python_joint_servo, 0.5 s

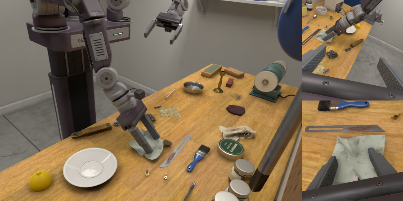R joints 8 75 83 125 21 30, 619 -186 918, 58 22 -79, 35 -94 0, 66. L joints 32 35 124 64 72 26, 382 124 1180, 21 -87 -44, -96 -27 8, 110. Torso joints 835. Camera 949 -641 1395, -53 69 -49, 77 63 6
right.servo_j([0.135, 1.306, 1.448, 2.187, 0.365, 0.519])
right.gripper.move(0.066)
left.servo_j([0.555, 0.608, 2.167, 1.116, 1.259, 0.458])
left.gripper.move(0.110)
torso.move(0.835)

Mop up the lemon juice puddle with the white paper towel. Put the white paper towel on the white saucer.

right.servo_j([0.083, 1.298, 1.479, 2.309, 0.364, 0.439])
